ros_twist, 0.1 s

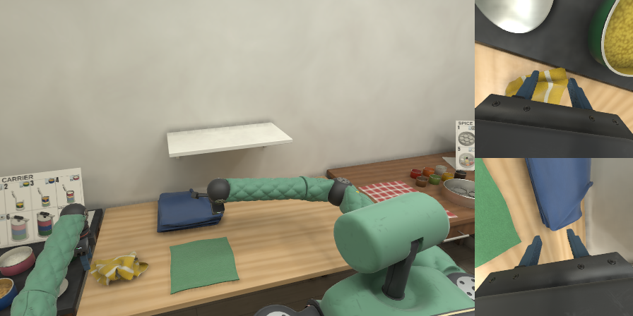R 733 327 160, 67 6 -74, 74 6 67, 50. L 627 831 48, -1 0 -100, 99 17 -1, 58. Base. Camera -326 397 850, 90 -15 -41, -17 -98 -2

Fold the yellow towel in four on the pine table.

right_twist: {linear: {x: 0.000, y: 0.000, z: 0.000}, angular: {x: 0.00, y: 0.00, z: 0.00}}
right_gripper: {position: 0.050}
left_twist: {linear: {x: -0.005, y: 0.003, z: -0.064}, angular: {x: 0.00, y: 0.00, z: 0.00}}
left_gripper: {position: 0.058}
cmd_vel: {linear: {x: 0.000, y: 0.000}, angular: {z: 0.00}}
